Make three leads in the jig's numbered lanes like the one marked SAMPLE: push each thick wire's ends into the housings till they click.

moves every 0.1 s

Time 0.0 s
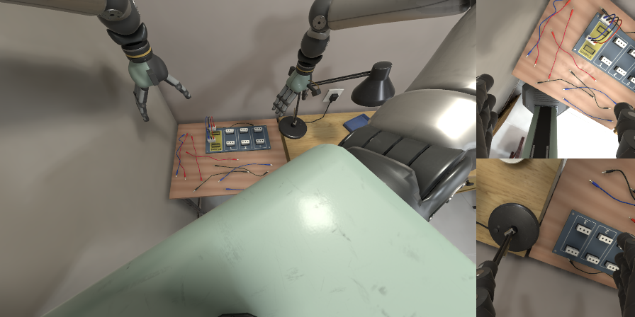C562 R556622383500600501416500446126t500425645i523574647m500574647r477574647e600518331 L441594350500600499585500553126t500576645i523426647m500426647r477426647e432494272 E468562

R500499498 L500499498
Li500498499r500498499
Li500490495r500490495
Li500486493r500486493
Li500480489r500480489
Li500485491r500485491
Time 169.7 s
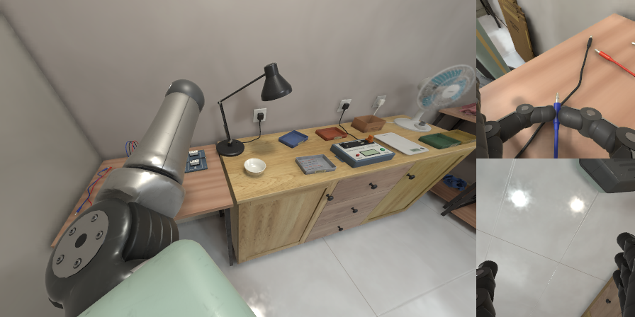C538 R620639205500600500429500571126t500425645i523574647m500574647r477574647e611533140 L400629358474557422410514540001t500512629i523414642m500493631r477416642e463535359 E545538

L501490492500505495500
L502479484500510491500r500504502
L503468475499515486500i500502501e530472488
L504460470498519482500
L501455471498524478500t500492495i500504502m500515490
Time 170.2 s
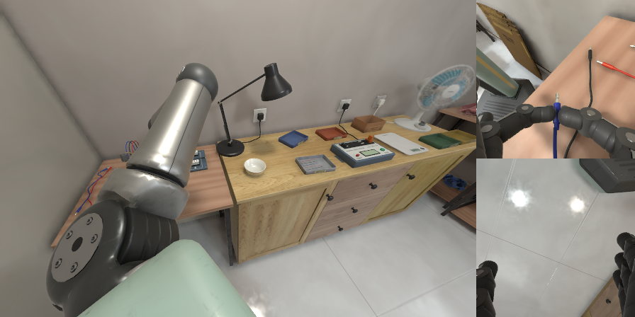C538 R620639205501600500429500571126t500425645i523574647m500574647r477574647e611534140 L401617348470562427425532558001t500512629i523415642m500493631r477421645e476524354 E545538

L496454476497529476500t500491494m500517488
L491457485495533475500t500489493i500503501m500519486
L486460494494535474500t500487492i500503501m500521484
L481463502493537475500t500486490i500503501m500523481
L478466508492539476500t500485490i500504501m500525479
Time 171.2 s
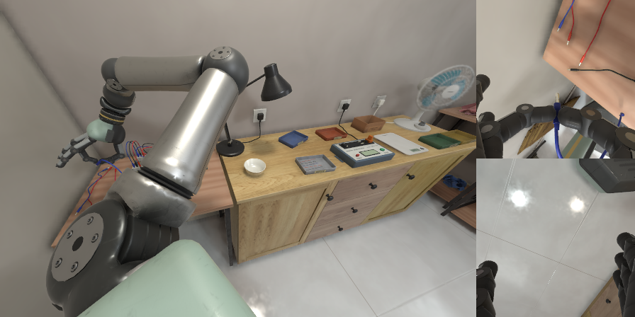C538 R620640205500600500429500571126t500425645i523574647m500574647r477574647e611534140 L386581350453581464569559541001t500512629i523423645m500493631r477423645e492518346 E545538

L499494513489545487500e509505498
L504499512488545490500e513507497
L509503512487546492500
L514508513487546494500
L518512514487545496500
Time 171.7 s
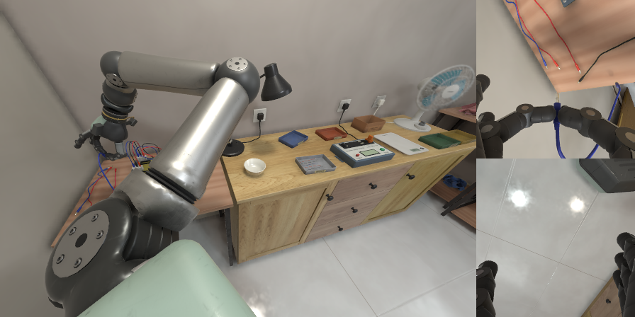C538 R620639205500600500429500571126t500425645i523574647m500574647r477574647e610534140 L389581358447584488580544459001t500512629i523423645m500493631r477423645e499523345 E545538

L523516514486544498500e526519493
L528519514486543500500e530520489
L534523515487542502500e534524485
L539525516488539504500
L543528516489534504500
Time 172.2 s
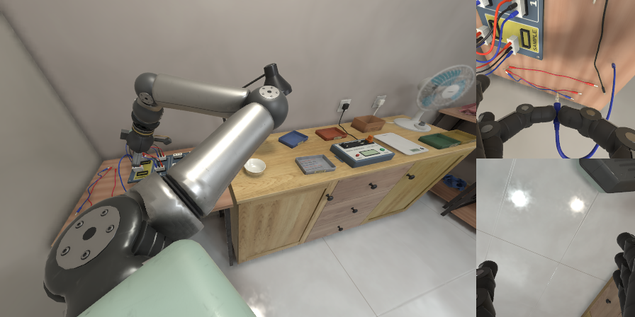C538 R620640205500600500429500571126t500425645i523574647m500574647r477574647e610534140 L406593367445583510522526406001t500512629i523423645m500493631r477423645e516536338 E545538

L546530515490530504500
L546531517492527505500e535542470
L545532521492525506500t500486491i500500501m500523481e527561472
L538532529492524506500t500488492m500522483r500501500e515567480
L527532538493523506500t500490494i500501501m500518486e501560490
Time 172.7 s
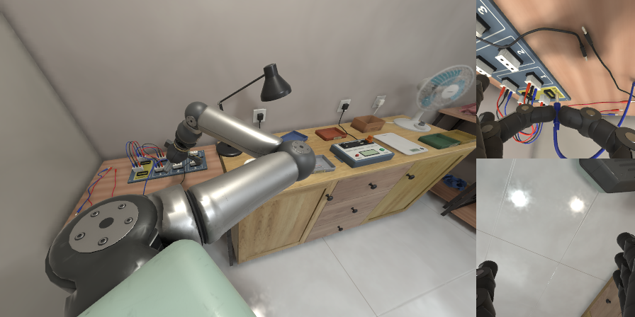C538 R620640205500600500429500571126t500425645i523574647m500574647r477574647e610534140 L431610379445580524470508405001t500512629i523422645m500493631r477423645e531563324 E545538

L506526547494518505500t500489493m500520484e486540510
L485518551496512503500t500487492m500522482r500499500e474521527
L472514545498508502500t500486490m500524479e470510532
L469511535500505501500t500485489i500499500m500525478
L472509521
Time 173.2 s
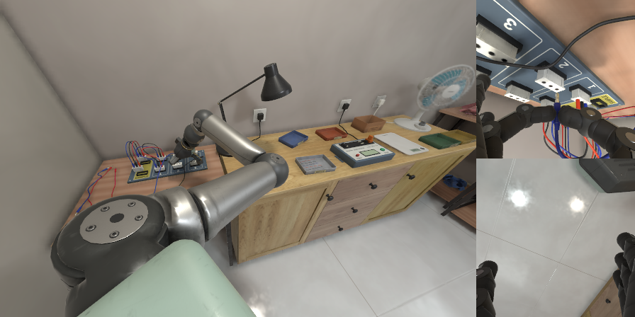C538 R620640205500600500429500571126t500425645i523574647m500574647r477574647e610534140 L426621402446578530449498414001t500512629i523423646m500493631r477422645e520576335 E545538

L477506509
L486502502t500486491m500523481
L495499500500500500500t500490493i500501500m500519485r500502501
Lt500493496m500514490r500503501
Lr500501500
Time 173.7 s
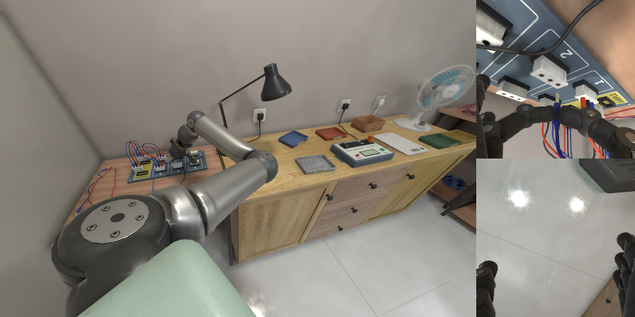C538 R620640205500600500429500571126t500425645i523574647m500574647r477574647e610534140 L420623405446578531449499414001t500512629i523423646m500493631r477424646e515577339 E545538

hold
Lr500498499
L498500500
hold
hold
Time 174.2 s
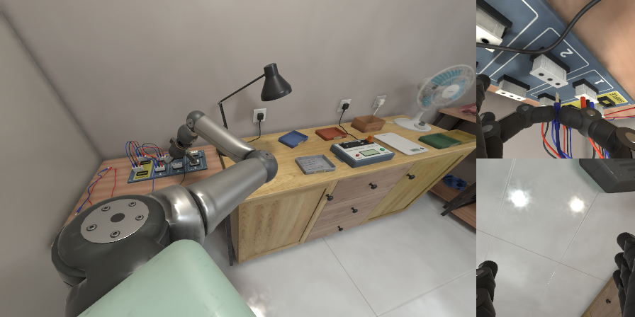C538 R620640205500600500429500571126t500425645i523574647m500574647r477574647e610534140 L419623405446578531449499414001t500512629i523423646m500493631r477423645e515577339 E545538

L499499500
hold
hold
hold
hold
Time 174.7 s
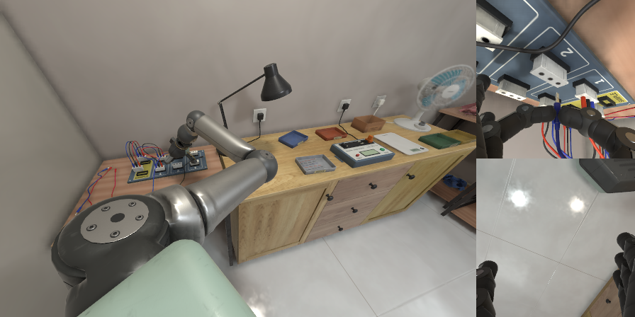C538 R620640205500600500429500571126t500425645i523574647m500574647r477574647e610534140 L419623405446578531449499414001t500512629i523423646m500493631r477423645e515577339 E545538

L499503500499500501500
L499507500498500502500
L499509500
L499508500
L499507499
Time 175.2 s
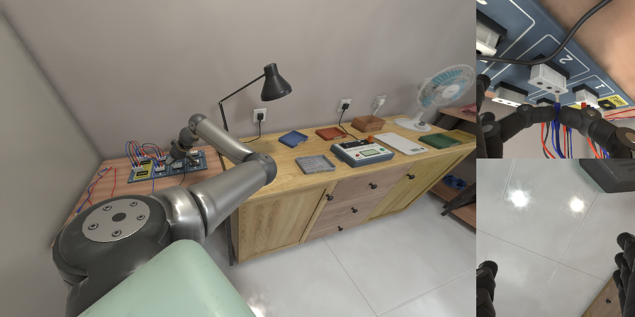C538 R620640205500600500429500571126t500425645i523574647m500574647r477574647e610534140 L419626405444578529449496414001t500512629i523423646m500493631r477423645e515580338 E545538

L499507499
L500506499
L500506500t500492495i500499499m500516488r500499500
L499505500t500490494m500518486
Lt500488492m500519485
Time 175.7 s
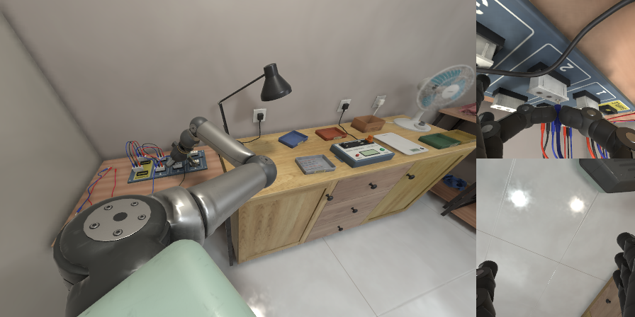C538 R620640205500600500429500571126t500425645i523574647m500574647r477574647e610534140 L419628405444578529449496414001t500512630i523423645m500493630r477422645e514581338 E545538

Lt500486491m500521483
Lt500485489m500523481
Lt500484489m500524481
hold
hold
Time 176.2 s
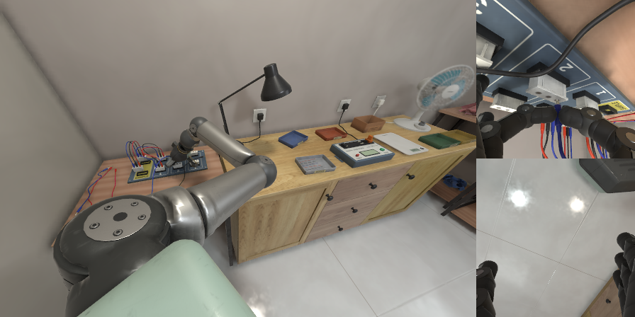C538 R620640205500600500429500571126t500425645i523574647m500574647r477574647e610534140 L419628405444578529449496414001t500512630i523422645m500493630r477422645e514581338 E545538

hold
hold
L499501500t500490494m500514490
L499500500t500499499m500502499
Lt500501500m500499500
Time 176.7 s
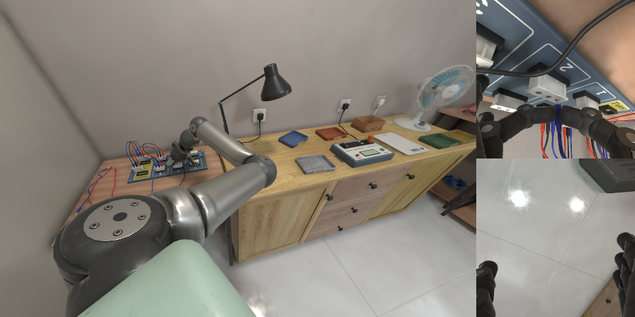C538 R620640205500600500429500571126t500425645i523574647m500574647r477574647e610534140 L419628405445578529449496414002t500513630i523422645m500494630r477422645e515581338 E545538

hold
L499499499t500502500
L499499499t500502500m500498500
Lt500505500i500497499m500494500r500497499
Lt500503499i500486493m500494500r500487493
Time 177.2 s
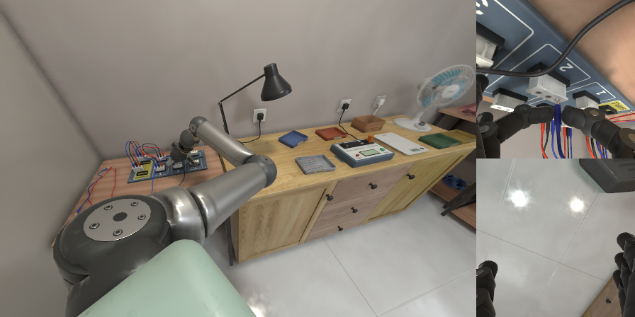C538 R620640205500600500429500571126t500425645i523574647m500574647r477574647e610534140 L419628405445578529449496414008t500516630i523420644m500490630r477420644e515581338 E545538

Lt500501499i500483491r500484491
Li500484490r500487492
Li500489492r500488491
L499499500i500495496r500491493
L497495500501500500500i500496497m500499500r500493494
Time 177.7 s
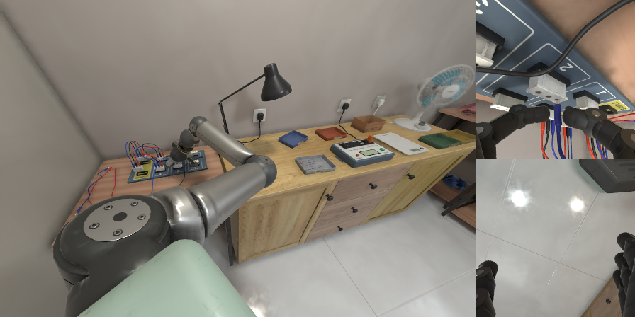C538 R620640205500600500429500571126t500425645i523574647m500574647r477574647e610534140 L419628405445578529449496414012t500516629i523402633m500487630r477401633e515581338 E545538

L496491500502500499500i500496496
L496489501502500498500r500499499
L496490501502500499500i500496496r500497497
L497494500502500499500i500498498
L499498500
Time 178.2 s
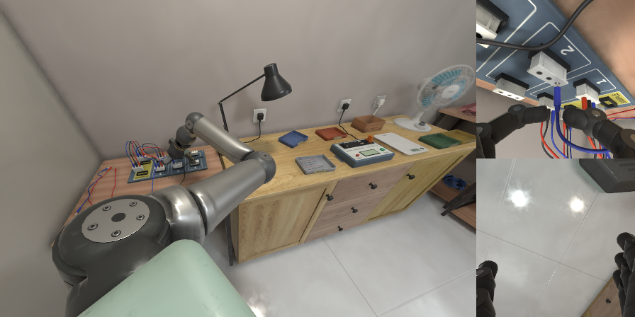C538 R620640205500600500429500571126t500425645i523574647m500574647r477574647e610534140 L418624406446578532449500414013t500516629i523401632m500486630r477400631e514579339 E545538

hold
Lt500498500i500496496m500501500r500498498
Lt500495500m500505500
hold
Lt500496500m500505500r500497497
Lt500496500m500505500
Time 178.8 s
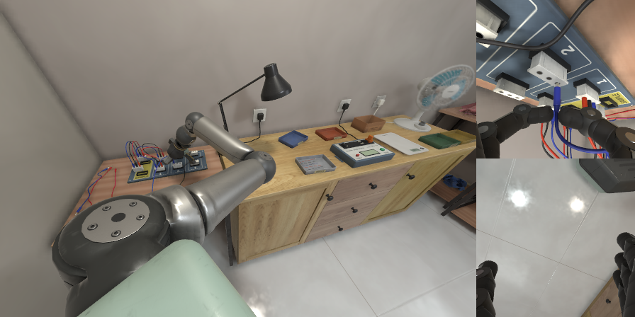C538 R620640205500600500429500571126t500425645i523574647m500574647r477574647e610534140 L418624406446578532449500414003t500512629i523402633m500491630r477401632e514579339 E545538

Lm500505500
Lt500496500m500505500
Lt500497498i500496496m500506497r500497497
Lt500491494i500498499m500515490r500499499
Lt500485489i500501501m500523482r500502502
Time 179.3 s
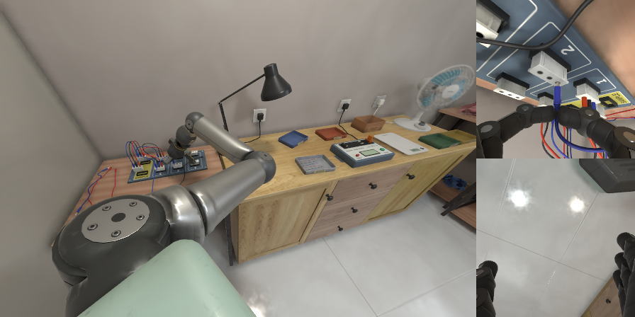C538 R620640205500600500429500571126t500425645i523574647m500574647r477574647e610534140 L418624406446578532449500414000t500510629i523402633m500493631r477402633e514579340 E545538

Lt500485489i500504503m500524481r500505504
L499502499t500484489i500507505r500505504
L500504499i500507505m500525480r500506504
L501505499i500507504
L501507499i500507504r500503502
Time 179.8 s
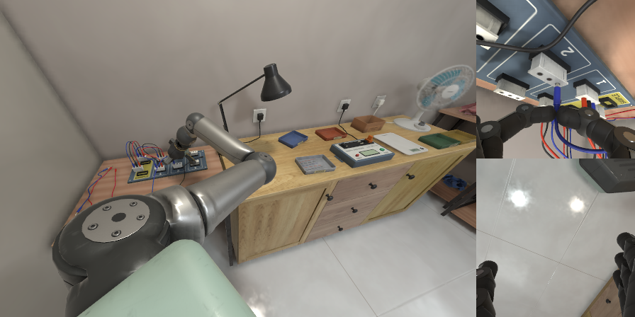C538 R620640205500600500429500571126t500425645i523574647m500574647r477574647e610534140 L418624406446577532449501414000t500510629i523411639m500493631r477410639e514579339 E545538

L500508500i500507504r500505503
L499509500i500507504r500506503
L498511500i500507503r500504503
L498513501r500504502
L499513501i500504502
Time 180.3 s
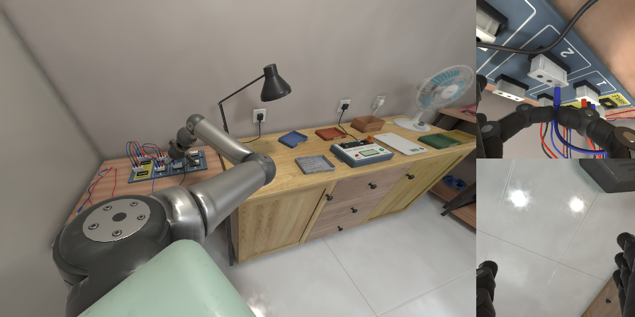C538 R620640205500600501429500571126t500425645i523574647m500574647r477574647e610534141 L418625406445577533449501414000t500510629i523420644m500492631r477415642e514580340 E545538

L499514501r500500499
Lr500501500
Lr500503501
Lr500505502
hold
L500509500t500485489m500525481
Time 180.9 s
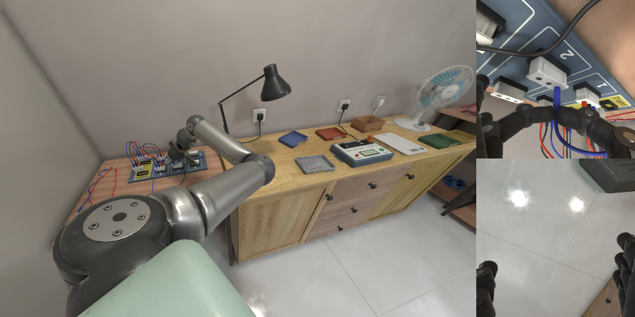C538 R620640205500600500429500571126t500425645i523574647m500574647r477574647e610534141 L417625406446577533449501414000t500510629i523422645m500492631r477421644e513580340 E545538

L500506500t500489492i500494497m500519486r500495498
L499503500t500495497i500486492m500508495r500487493
Lt500504500i500477485m500496499r500482489
L498503499t500508501m500491500r500484489
Lt500509501i500488491m500490500r500488491
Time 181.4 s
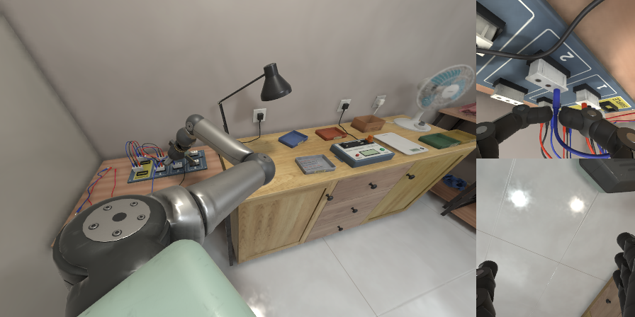C538 R620640205500600500429500571126t500425645i523574647m500574647r477574647e610534140 L417626405446578532449500414009t500514629i523400632m500488630r477403634e513580339 E545538

Lr500493494
Lt500502500m500498500
L501499499
L510495494m500501500r500499499
L518491487501498499500
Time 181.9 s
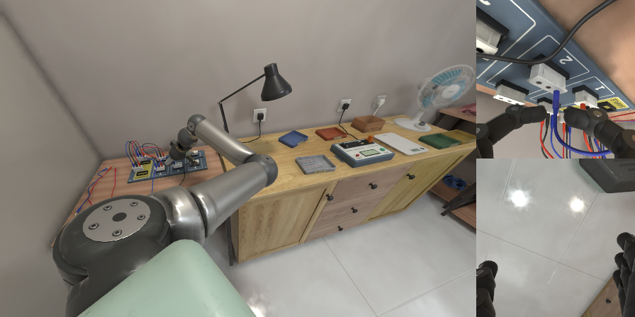C538 R620639205500600500429500571126t500425645i523574647m500574647r477574647e610534140 L421625404446578532449501414016t500517629i523397629m500484630r477398629e515580338 E545538

L518485481504489496500
L512481477508478492500
L501483478512467489500
L492487481515460487500
L490491484515457488500e494471512
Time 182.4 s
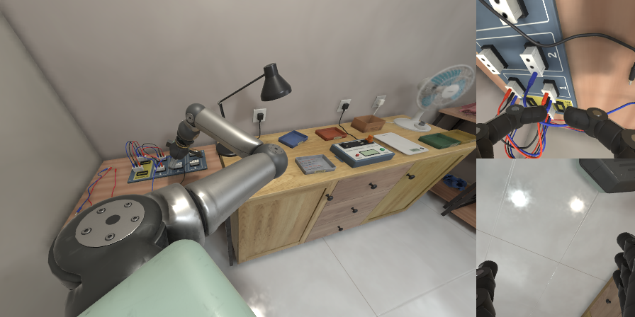C538 R620640205500600500429500571126t500425645i523574647m500574647r477574647e610534140 L423617392446582519504525403016t500517629i523397629m500484630r477398629e520570336 E545538

L490493485515457490500
L491495485515456492500
L490496485515455494500
L491498486515455495500
L491499486515454497500
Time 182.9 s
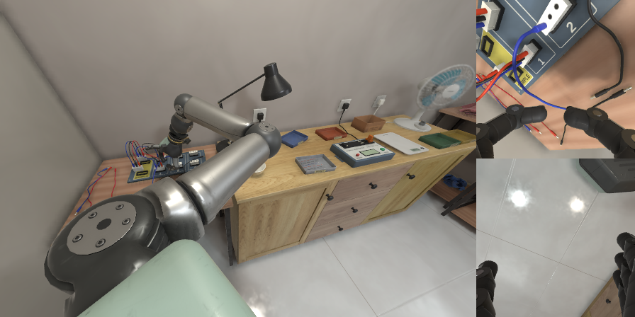C538 R620639205500600500429500571126t500425645i523574647m500574647r477574647e610533140 L418614384449586499574543449016t500517629i523397629m500484630r477398629e515557342 E545538

L491499486514454500500e489481509
L491499486514454501500e488480509
L490499486514454503500e486481509
L490500486513455505500e486482508
L491501486512455507500
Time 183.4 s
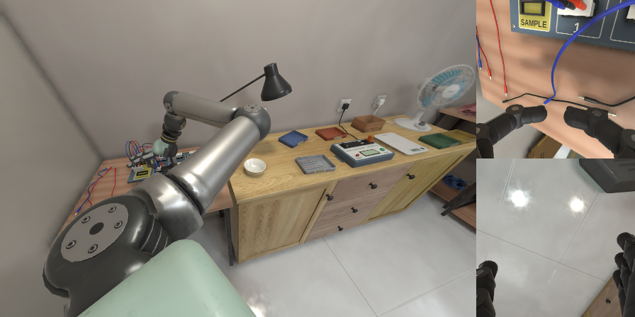C538 R620639205500600500429500571126t500425645i523574647m500574647r477574647e610534140 L414614376454586479580551533016t500517629i523397629m500484630r477398629e507547347 E545538

L491502486512454509500
L491502486511454511500
L491503486510456512500
L491504486510456514500
L491504486510457516500
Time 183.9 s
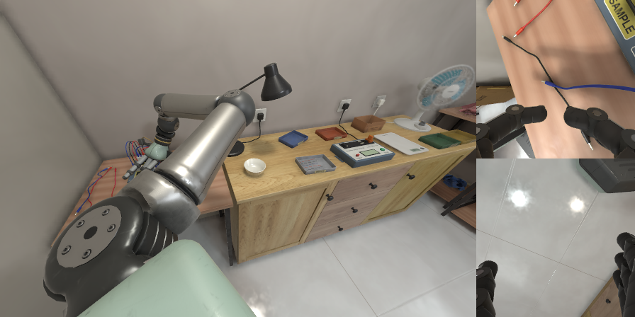C538 R620639205500600500429500571126t500425645i523574647m500574647r477574647e610534140 L410616368461582459513549586016t500517629i523397629m500484630r477398629e497539351 E545538

L491506486509457518500
L492508487508458519500
L492510486507458520500
L491511486506460521500
L491513486505464521500
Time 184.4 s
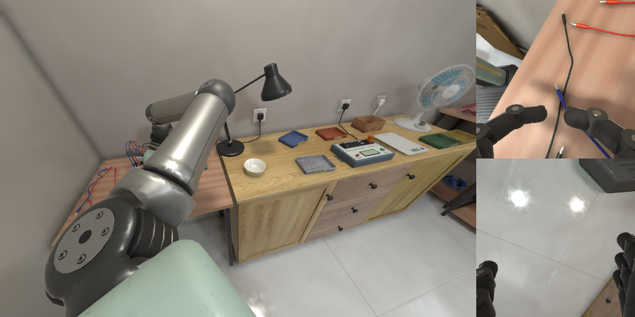C538 R620639205500600500429500571126t500425645i523574647m500574647r477574647e610534140 L405621361469576442433526570016t500517629i523397629m500484630r477398629e485534355 E545538

L493515488504471518500
L495517492502483511500
L497517495
L499511497
hold
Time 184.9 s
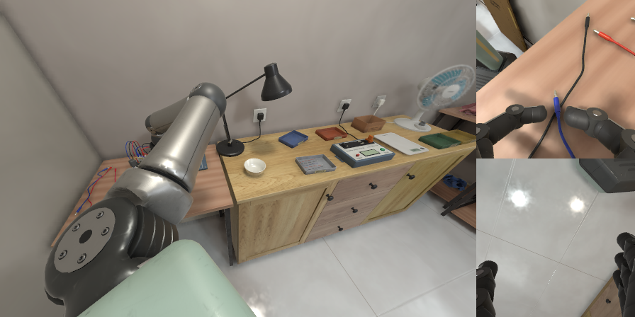C538 R620639205500600500429500571126t500425645i523574647m500574647r477574647e611534140 L404628357472573438417514554016t500517629i523397629m500484630r477398629e478537357 E545538

hold
hold
L499499500
L499501499
L499507496501500499500
L498514494502500499500
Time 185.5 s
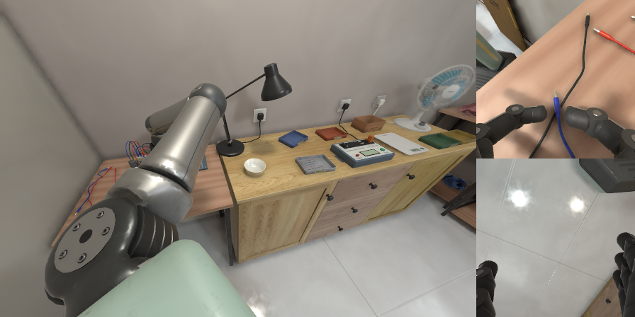C538 R620639205500600500429500571126t500425645i523574647m500574647r477574647e610534140 L403630357472574438417514554016t500517629i523397629m500484630r477398629e478537357 E545538

L497518493502500499500
L497518493502500499500
L498514494
L498510496
L498505498
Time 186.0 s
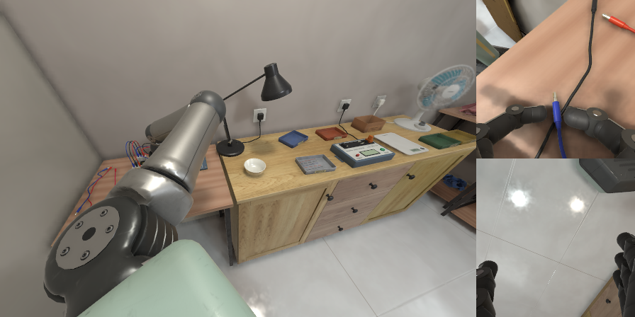C538 R620639205500600500429500571126t500425645i523574647m500574647r477574647e611534140 L402638354473575440417514555016t500517629i523397629m500484630r477398629e478542359 E545538

hold
hold
Lt500500501m500501501
Lt500496501m500505501
Lm500505500
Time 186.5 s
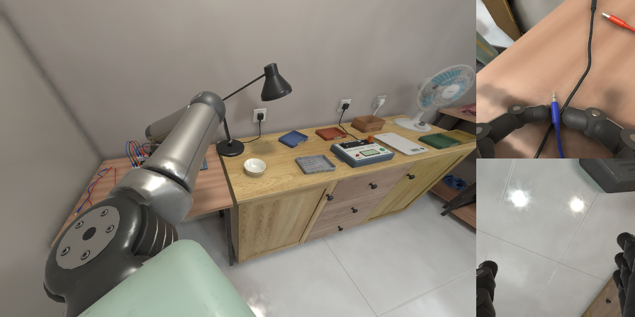C538 R620639205500600500429500571126t500425645i523574647m500574647r477574647e610534140 L402638354473576441417513555011t500515629i523397629m500486631r477398629e477542359 E545538

Lm500506500
Lt500497500m500506499
Lt500497500m500505500
Lt500497500m500501500
Lt500496497i500502501m500509494r500501502
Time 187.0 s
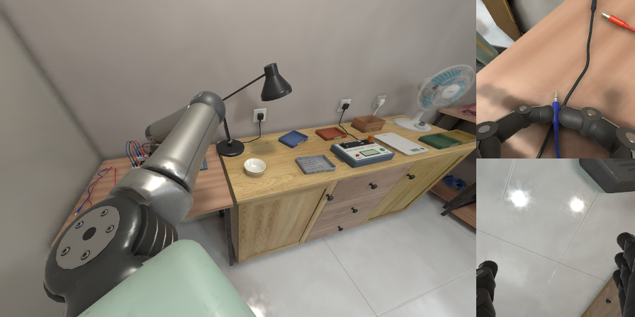C538 R620639205500600500429500571126t500425645i523574647m500574647r477574647e610534140 L402638354473576440417513555003t500512629i523397629m500491631r477398629e477542359 E545538

Lt500490493i500504504m500519487r500503503
Lt500485490i500506505m500525481r500506505
L500499500t500489493i500506505m500520486r500506505
L500492500t500488492i500506505r500506505
L500485499t500488492i500506505m500520486r500506505
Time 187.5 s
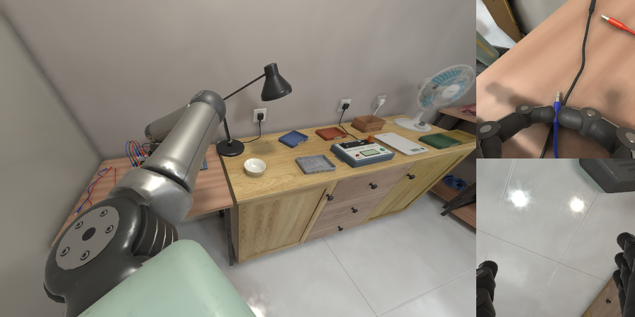C538 R620639205500600500429500571126t500425645i523574647m500574647r477574647e611534140 L402636354473575440418514555002t500512629i523405636m500492631r477404635e478541358 E545538

L500480499t500492495i500507505m500515491r500507505
L499479499t500493496m500513492r500507504
L499487499r500507504
L500495499i500503502r500507504
Li500503502r500507504
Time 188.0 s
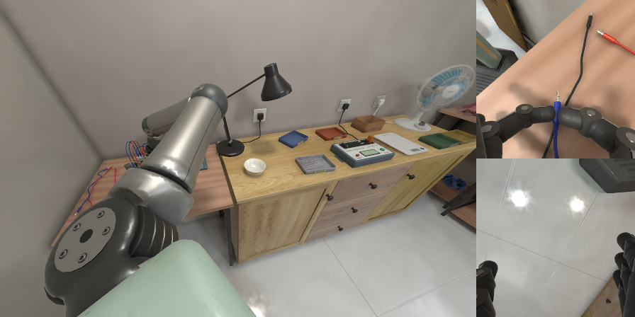C538 R620639205500600500429500571126t500425645i523574647m500574647r477574647e610534140 L402630354473576440418514555002t500512629i523412641m500492631r477415642e479537357 E545538

hold
L499498500500501499500r500505502
L501489503499507495500
L504477506498515491500r500503501e514489494
L508466510497524487500e523486490
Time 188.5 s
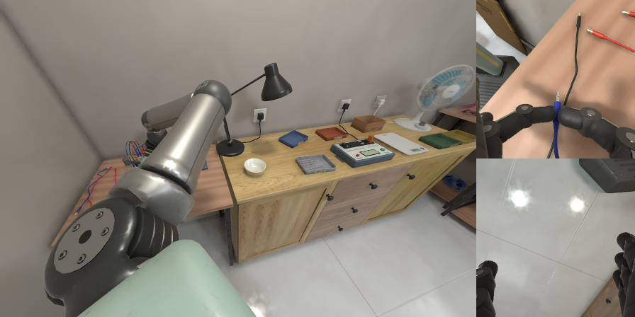C538 R620639205501600500429500571126t500425645i523574647m500574647r477574647e611534140 L404623356471577443429522567002t500512629i523414642m500492631r477422645e482535356 E545538

L510459513496531484500
L512459516494537482500t500492495m500514491
L513463518493542482500t500490494m500516489
L514469519491544482500t500489493m500518487
L514474520490545484500t500487492m500521485
